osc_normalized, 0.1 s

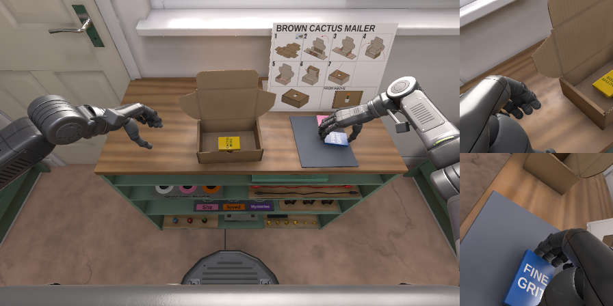R 526 -372 818, 0 0 -100, 15 99 0, 75, tips 16 2 125, 21 92 126, 4 92 125, -13 92 122, -27 89 109. L 442 213 942, 2 -34 -94, -98 19 -9, 56, tips 15 -12 124, 21 -82 125, 4 -83 125, -12 -83 122, -28 -84 109. Base. Head 0 55. Camera 75 0 1400, 55 0 -83, 0 -100 0

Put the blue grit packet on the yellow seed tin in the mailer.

[-0.002, -0.002, 0.021, 0.000, 0.000, 0.000, -0.26, 0.000, 0.000, 0.000, 0.000, 0.000, 0.000, 0.000, 0.000, 0.000, 0.000, 0.000, 0.000, 0.000, 0.000, 0.000, 0.000, 0.000, 0.000, 0.000, 0.000, 0.000, -0.17, 0.000, 0.000, 0.000, 0.000, 0.000, 0.000, 0.000, 0.000, 0.000, 0.000, 0.000, 0.000, 0.000, 0.000, 0.000, 0.000, 0.000, 0.000, 0.000, 0.000]
